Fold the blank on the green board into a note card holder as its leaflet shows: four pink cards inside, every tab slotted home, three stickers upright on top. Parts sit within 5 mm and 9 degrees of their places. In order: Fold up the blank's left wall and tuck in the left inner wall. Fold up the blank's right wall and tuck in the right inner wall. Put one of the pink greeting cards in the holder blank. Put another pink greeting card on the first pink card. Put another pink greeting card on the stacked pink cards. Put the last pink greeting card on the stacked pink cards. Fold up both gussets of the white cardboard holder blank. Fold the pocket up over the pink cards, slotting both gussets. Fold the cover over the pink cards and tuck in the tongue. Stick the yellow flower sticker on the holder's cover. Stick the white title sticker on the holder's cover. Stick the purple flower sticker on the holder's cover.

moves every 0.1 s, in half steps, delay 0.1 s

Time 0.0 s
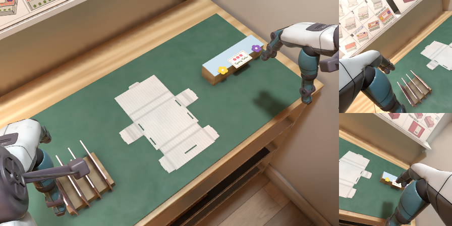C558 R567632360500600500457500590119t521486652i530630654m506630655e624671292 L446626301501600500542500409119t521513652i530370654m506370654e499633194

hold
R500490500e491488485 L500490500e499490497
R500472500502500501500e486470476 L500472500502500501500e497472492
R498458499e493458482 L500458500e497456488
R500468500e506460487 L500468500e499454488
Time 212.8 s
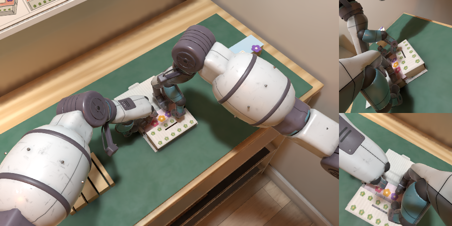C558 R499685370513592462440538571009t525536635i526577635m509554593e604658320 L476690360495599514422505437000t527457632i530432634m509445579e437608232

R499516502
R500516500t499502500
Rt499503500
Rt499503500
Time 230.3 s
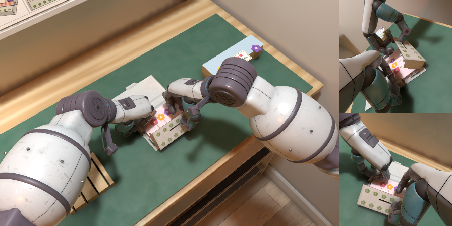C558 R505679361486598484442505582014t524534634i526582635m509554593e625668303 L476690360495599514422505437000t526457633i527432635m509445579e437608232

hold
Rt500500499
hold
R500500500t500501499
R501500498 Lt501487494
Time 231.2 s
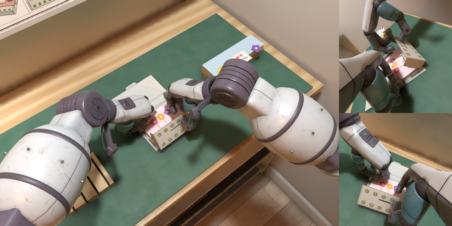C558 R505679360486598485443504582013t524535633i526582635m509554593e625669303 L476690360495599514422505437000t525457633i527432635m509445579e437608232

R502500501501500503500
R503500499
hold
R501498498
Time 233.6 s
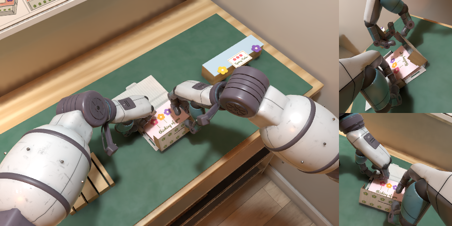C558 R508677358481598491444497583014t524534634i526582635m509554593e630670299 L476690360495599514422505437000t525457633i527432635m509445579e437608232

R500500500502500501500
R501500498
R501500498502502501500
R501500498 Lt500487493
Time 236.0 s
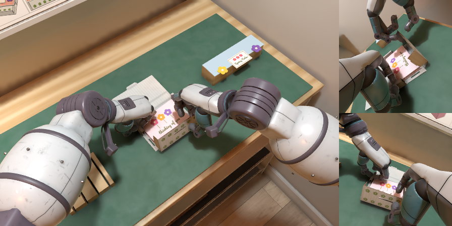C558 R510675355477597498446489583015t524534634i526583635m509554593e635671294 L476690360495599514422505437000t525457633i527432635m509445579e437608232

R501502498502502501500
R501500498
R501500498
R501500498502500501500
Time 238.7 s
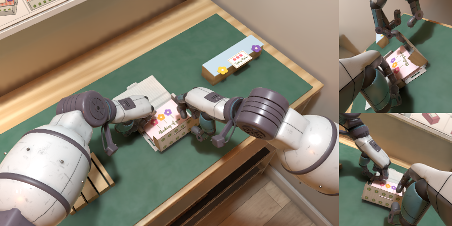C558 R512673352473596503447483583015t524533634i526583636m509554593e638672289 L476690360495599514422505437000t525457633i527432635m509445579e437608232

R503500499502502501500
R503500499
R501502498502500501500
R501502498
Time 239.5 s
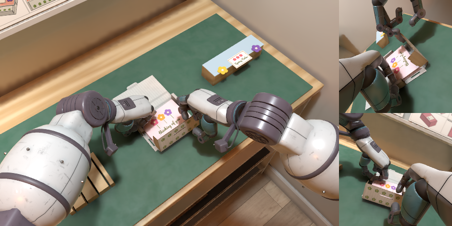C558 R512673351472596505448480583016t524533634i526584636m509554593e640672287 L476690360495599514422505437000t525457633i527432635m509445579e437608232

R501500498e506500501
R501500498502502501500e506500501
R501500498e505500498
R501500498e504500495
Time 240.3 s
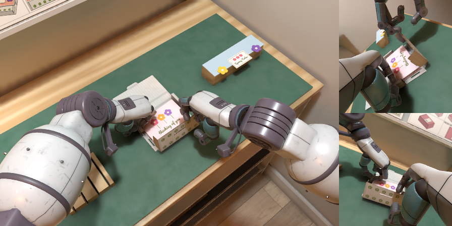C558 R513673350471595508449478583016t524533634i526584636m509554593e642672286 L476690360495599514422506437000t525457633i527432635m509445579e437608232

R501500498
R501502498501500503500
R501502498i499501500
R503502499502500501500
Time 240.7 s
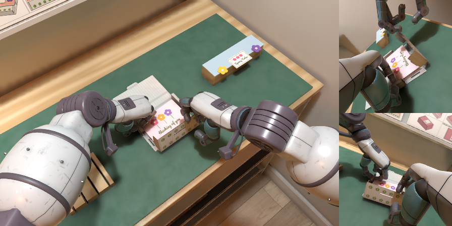C558 R514673349469595509449476583016t524533634i526584636m509554593e643672285 L476690360495599514422505437000t525457633i527432635m509445579e437608232

R503500499
R501500498502502501500
R501500498
R501502498
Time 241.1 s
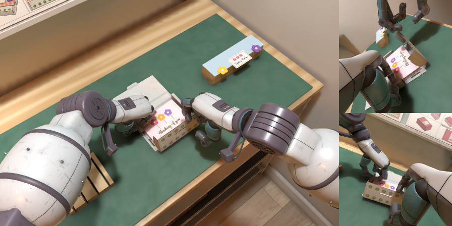C558 R514673349469594510450475583017t524533634i525584636m509554593e644673283 L476690360495599514422505437000t525457633i527432635m509445579e437608232

R501502498502500501500
R501500498
R502500496502500501500
hold
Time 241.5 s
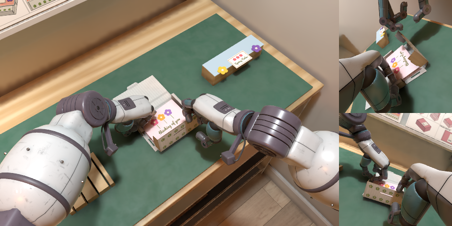C558 R515672348468594511451473583017t524533634i525584636m509554593e645673282 L476690360495599514422505437000t524457633i527432635m509445579e437608232

R501504498
R501502498502500501500
R501502498
R501502498
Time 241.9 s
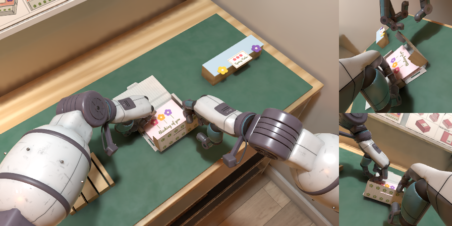C558 R515673348468594512451472582017t524533634i525584636m509554593e646673281 L476690360495599514422505437000t524457633i527432635m509445579e437608232

R503502499502500501500
R503502499
R501502498
R501502498501502503500
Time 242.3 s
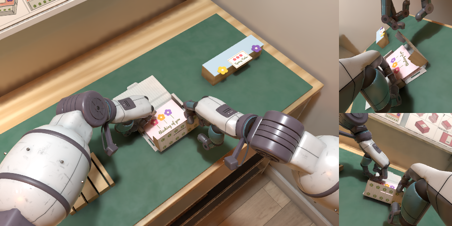C558 R516673347467594513451471582017t524533634i525584636m509554593e647673280 L476690360495599514422505437000t524457633i527432635m509445579e437608232

R501504498
R501504498
R501502498502500501500
R501502498
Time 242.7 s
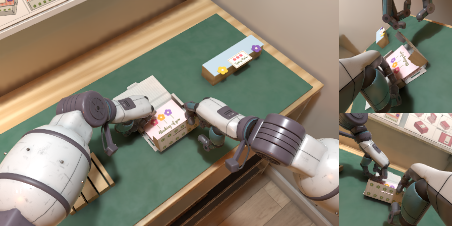C558 R516673347466593514452470582017t524533634i525584636m509554593e647673278 L476690360495599514422505437000t524457633i527432635m509445579e437608232

R501502498
R501502498
R501504498502500501500
hold
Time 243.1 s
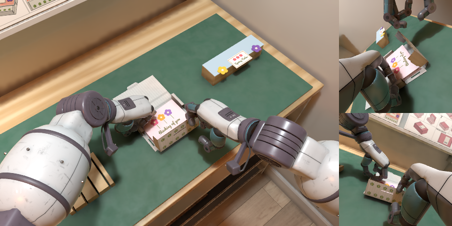C558 R516673346466593515452469582017t524533634i525584636m509554593e648673277 L476690360495599514422505437000t524457633i527432635m509445579e437608232

R501502498
R501502498502500501500
R501504498
hold
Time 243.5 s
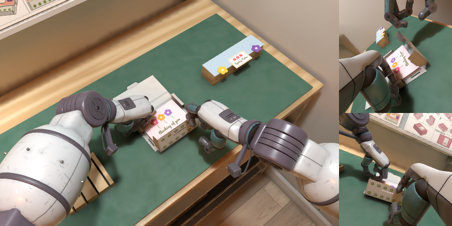C558 R517673345465592516452467582017t524533634i525584636m509554593e649673276 L476690360495599514422505437000t524457633i527432635m509445579e437608232

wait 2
R500502500
R501502498
R503502499502502501500
R501502498
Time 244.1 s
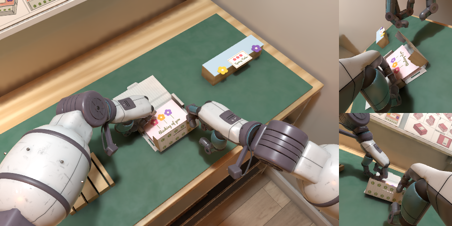C558 R517674345465592517452467582017t524533634i525584636m509554593e650673275 L476690360495599514422505437000t524457633i527432635m509445579e437608232

R501502498501500503500
R501502498
R503502499502500501500
R501502498
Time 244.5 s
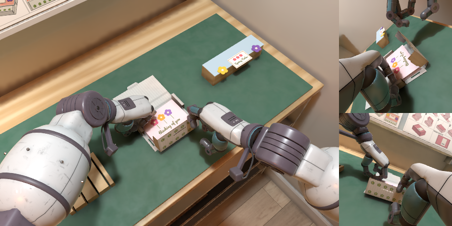C558 R517674345464592518453466582017t524533634i525584636m509554593e651673274 L476690360495599514422505437000t524457633i527432635m509445579e437608232

R501502498
R501502498
R501502498502500501500
R501502498
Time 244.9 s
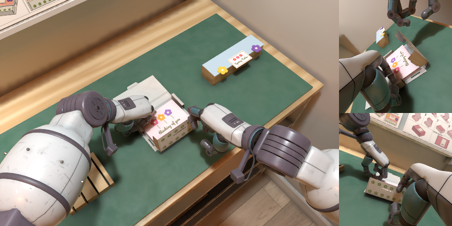C558 R518674344464591519453465581017t524533634i525584636m509554593e651673273 L476690360495599514422505437000t524457633i527432635m509445579e437608232

R501502498
R501502498502502501500
R501504498
R501504498502500501500
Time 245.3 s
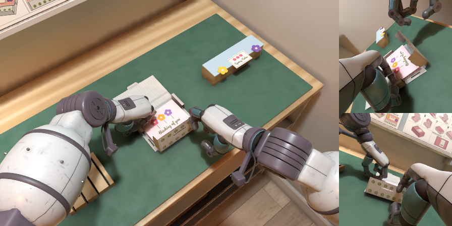C558 R518674343463591520454464581017t524533634i525584636m509554593e652673271 L476690360495599514422505437000t524457633i527432635m509445579e437608232

R501502498
R501502498
R501502498501500503500
R501502498
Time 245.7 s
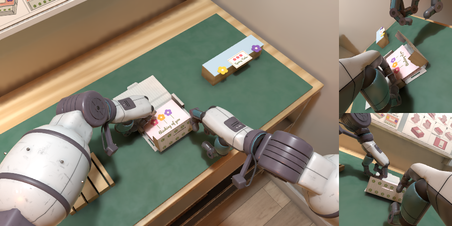C558 R518675343463591521454463581017t524533634i525584636m509554593e653673270 L476690360495599514422505437000t524457633i527432635m509445579e437608232

R501504498
R499504502
R499504502
R499504502
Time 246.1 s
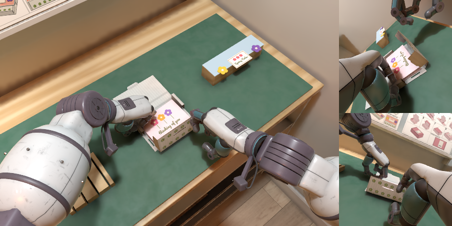C558 R519675342462590521455462580017t524533634i525584636m509554593e654673269 L476690360495599514422505437000t524457633i527432635m509445579e437608232

R499504502502500501500
R499504502
hold
R499504502
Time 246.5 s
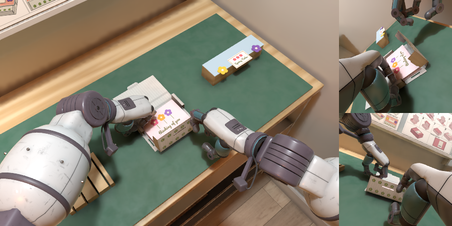C558 R519676343462590522455461580017t524533634i525584636m509554593e654673268 L476690360495599514422505437000t524457633i527432635m509445579e437608232

R499506502500502500500
hold
R497504501
R497504501
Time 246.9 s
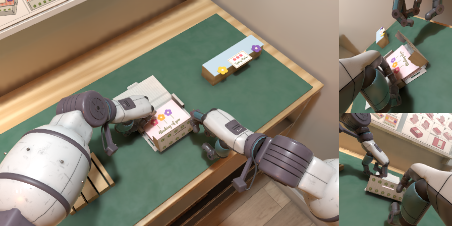C558 R519676343462590522456461581017t524533634i525584636m509554593e654673267 L476690360495599514422505437000t524457633i527432635m509445579e437608232

R499504502
R500504500502500501500
R500506500
hold
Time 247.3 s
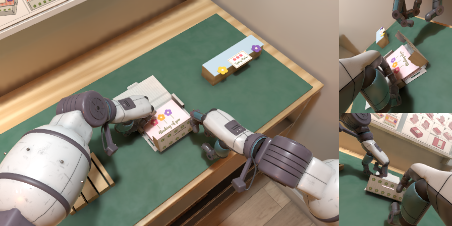C558 R519677343462589523456460580017t524533634i525584636m509554593e654673267 L476690360495599514422505437000t524457633i527432635m509445579e437608232

R499504502
R499504502
R499504502
R499504502
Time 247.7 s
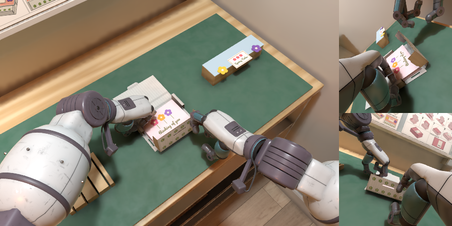C558 R518677343461589523456460580017t524533634i525584636m509554593e654673266 L476690360495599514422505437000t524457633i527432635m509445579e437608232

R499504502
R499504502502500501500
R499504502
R499504502
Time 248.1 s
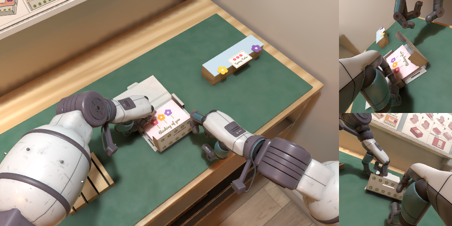C558 R518678343461589524456459580017t524533634i525584636m509554593e654673266 L476690360495599514422505437000t524457633i527432635m509445579e437608232

R497504501
R497504501
R499504502
R499504502
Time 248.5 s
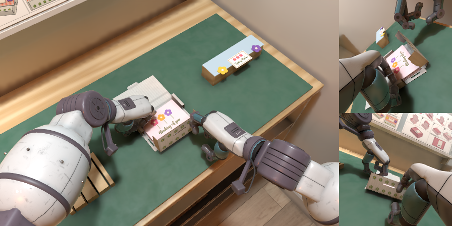C558 R518679343461589524456459580017t524533634i525584636m509554593e654673265 L476690360495599514422505437000t524457633i527432635m509445579e437608232

R499504502502500501500
R499504502e504500502
R500504500e504500502
R499504502e502500501
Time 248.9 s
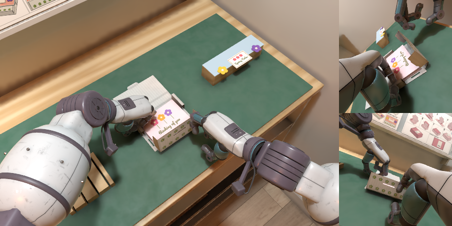C558 R518679343461588525456458579017t524533634i525584636m509554593e655673265 L476690360495599514422506437000t524457633i527432635m509445579e437608232

R499504502e501498498
R499504502e501500498
R499504502e501500498
R497506501e502500496
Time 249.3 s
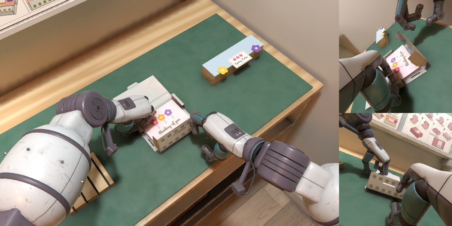C558 R518680343461588525456458579017t524533634i525584636m509554593e655673265 L476690360495599514422505437000t524457633i527432635m509445579e437608232

R497504501502500501500e502500496
Re502500496
R499504502
R499502502
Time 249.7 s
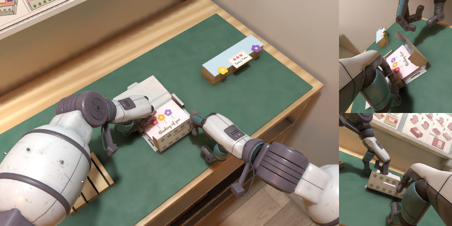C558 R518681343460588526456457579017t524533634i525584636m509554593e655673265 L476690360495599514422506437000t524457632i527432635m509445579e437608232

R499504502
hold
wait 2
R499502502
R498502504499502502500
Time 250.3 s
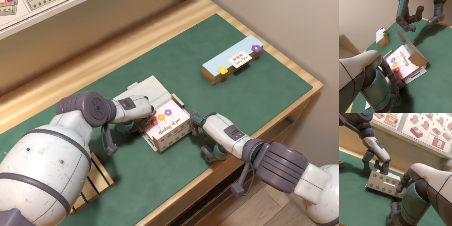C558 R518681343460588526456457579017t524533634i525584636m509554593e655673265 L476690360495599514422505437000t524457632i527432635m509445579e438608232

R498504505
R496504505502500501500
R495502507
R495502507
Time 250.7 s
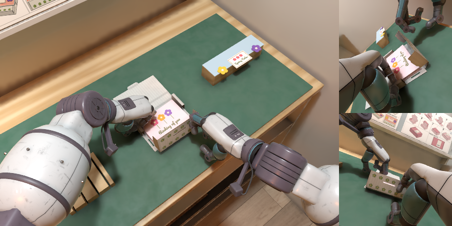C558 R518681344460588526457456579017t524533634i525584636m509554593e654673264 L476690360495599514422506437000t524457632i527432635m509445579e438608232

hold
R498504505
R496504505502500501500
R496504505
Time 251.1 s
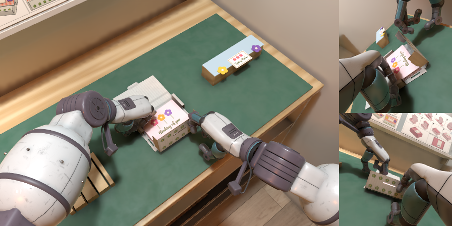C558 R517682345459587527457456579017t524533634i525584636m509554593e654673265 L476690360495599514422505437000t524457632i527432635m509445579e438608232

R498504505
R497502507
R496502505
R496504505
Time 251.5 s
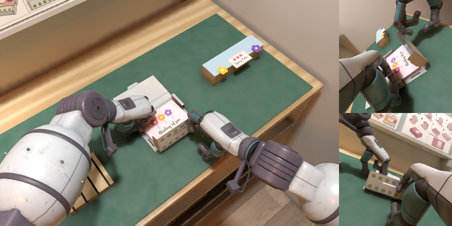C558 R516682346459587527457455579017t524533634i525584636m509554593e653673265 L476690360495599514422505437000t524457632i527432635m509445579e438608232

R498504505502500501500
R498504505
R496504505
R496502505
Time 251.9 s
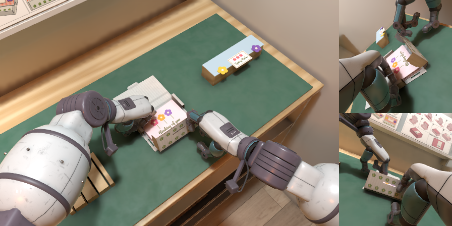C558 R516683347459587528458455578017t524533634i525584636m509554593e653673265 L476690360495599514422505437000t524457632i527432635m509445579e438608232

R496502505
R498504505500502500500
R497504507502502501500
R496504505
